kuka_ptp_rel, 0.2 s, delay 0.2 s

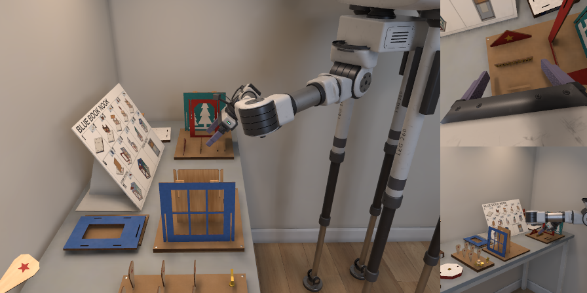R joints -23 84 106 134 147 90 -100, 618 -273 51, 64 -17 -74, -26 -97 0, 110. Torso joints 632. Base. Camera 904 857 588, -25 -86 -45, -96 28 0

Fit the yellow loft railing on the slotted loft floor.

PTP_REL {A1 0.13, A2 -0.61, A3 1.10, A4 -2.25, A5 1.12, A6 -1.88, A7 0.68}
